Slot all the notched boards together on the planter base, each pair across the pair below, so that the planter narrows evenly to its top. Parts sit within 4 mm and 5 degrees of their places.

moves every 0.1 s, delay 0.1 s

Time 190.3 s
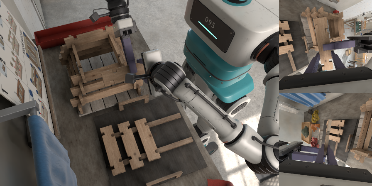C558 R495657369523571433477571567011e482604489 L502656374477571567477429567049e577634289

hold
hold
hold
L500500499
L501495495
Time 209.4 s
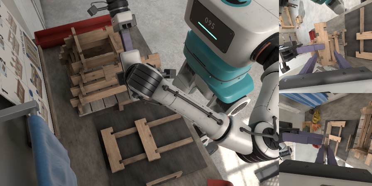C558 R494651370524572435475569567011e483602489 L488647363478571567522570432072e568626294

R492499521510481505500 L512528490490520498500
R490498525511478507500 L512536491488522499500
R489498527512477509500 L512536490488523500500e485500511
R489498527511476510500 L512536489488523500500
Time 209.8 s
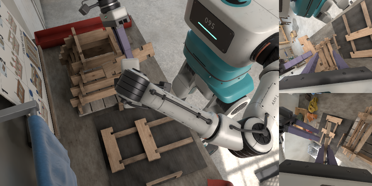C558 R491650379533582454452557566011e482602484 L493657358497580560503560420062e563627298

R488498526511476511500 L511536489488523501500
R486498527510476512500 L510536490489523503500
R485498527508476513500e504489491 L510535489489523504500
R485498526506476513500 L509535489489522505500
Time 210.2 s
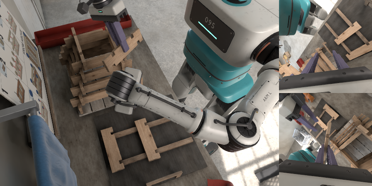C558 R485649392530594482419535548011e482597476 L498674353515590541468544416062e558629302

R485499526505475512500 L509535489489522505500
R484500526503474511500 L508535489490523506500e501505499
R484501526502474510500 L507534489491523507500
R484501526501474509500 L506533489491522508500
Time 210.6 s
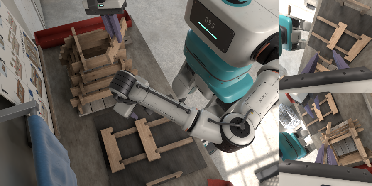C558 R479649402518598496404519519011e483596477 L502688349518596523441529425062e557632302

R484501526501474509500 L506534490492523509500
R485501524500475508500e503503519 L506534490493523509500
R486502521499477507500e504504520 L506533491494521509500
R490509515499483505500 L504529493496518509500
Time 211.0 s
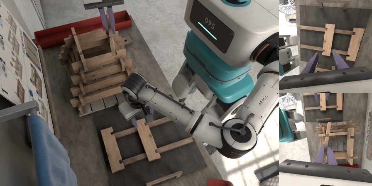C558 R472649413506600501402506481011e484598485 L504703344510599506416512447062e561636300

R494517508499490503500 L503526495498515507500
R498519503 L502521496499509504500
R500516501500499500500 L501515498499504502500
R500509500 L500507499
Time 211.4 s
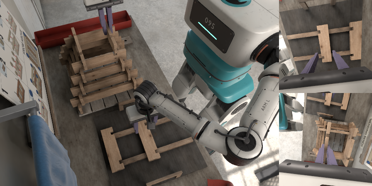C558 R469655418500600500407500464011e484602490 L506714342501600500406501467062e565641297

hold
hold
hold
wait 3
R500504501 L500504500
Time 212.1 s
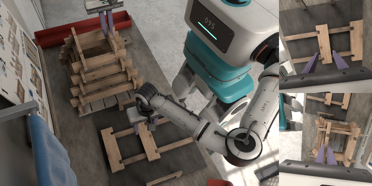C558 R469658418500600500407500464011e484603490 L506716341500600500405500468062e566642297

R500509501 L499508501
R500513501 L499511501
R500514500 L499512500500499500500
R500514500500500501500 L500510500
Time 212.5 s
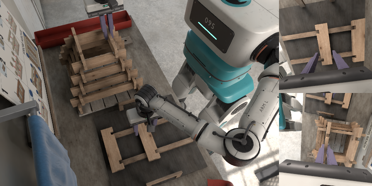C558 R469662418501600500407500464011e483604491 L505720342500600500405500468062e565643297

R500512500 L500507500
R500507500 L500504500
R500502500
hold
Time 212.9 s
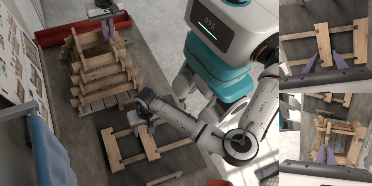C558 R469666418499600500407500464011e483606491 L505723342500600500406500467062e565645297

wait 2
R500502500499500499523 L500500500500500500460
L500500500500500500460
L500500500500500500460
hold
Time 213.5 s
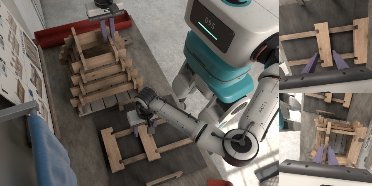C558 R469666418500600500407500464034e483606492 L506723342500600500406500467062e565645297

hold
L500500500500500500460
R500498500 L500498500500500500490
R500489500 L500489500500500500490e499491499
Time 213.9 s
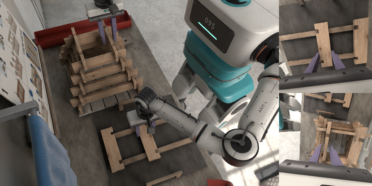C558 R469666418500600499407500464034e483606492 L506722342500600500406500467049e565645297

R500477499500501500500 L500477500500500500490
R503468497501504499500e503484492 L500465500500501500500
R505466494502508496500e503481486 L500457501500503501500
R509476488502515493500 L498456505499510505500
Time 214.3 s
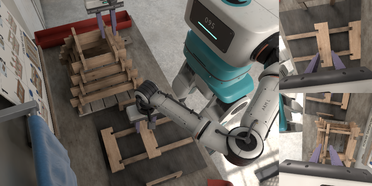C558 R470654417503600500405503470034e484600489 L505708342499600500405499469049e566637296

R513490484502522490500 L496461511498519509500
R515496481502525488500 L495466515498524511500
R515496480501525487500 L495469516499525512500
R515496479499525487500 L496470516501525513500
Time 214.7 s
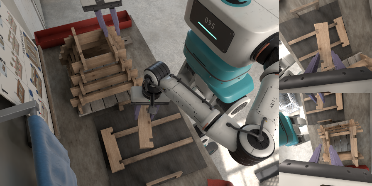C558 R475650410517598500402517500034e483598482 L504694347485599500401485496049e567632295

R515496479498525488500 L496470517502526513500
R514495478497525488500 L496469518503526513500e515491492
R513495477495525488500e501501505 L496469519504526512500
R513495477494525489500 L497469519506526511500
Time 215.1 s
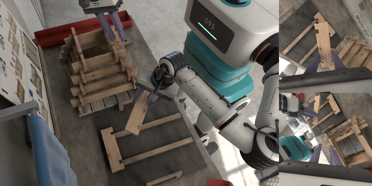C558 R482648399535592484416538538034e482599480 L502679355467593514414464537049e574628291

R513494477493525490500 L498469519507525511500
R512495477492526490500 L499470520508525511500
R511494476491526491500 L499469520509526510500
R510493476491525492500 L499468520509526509500
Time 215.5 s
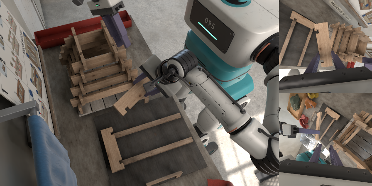C558 R487646390537585463439552559034e483600485 L501667363462586535437448558049e578629288

R509493476490524492500 L500469520510525508500
R508495479490522493500 L501472518510523507500
R506496483491519495500 L501476515509520505500
R504496488493514497500e506498511 L501482511507515503500
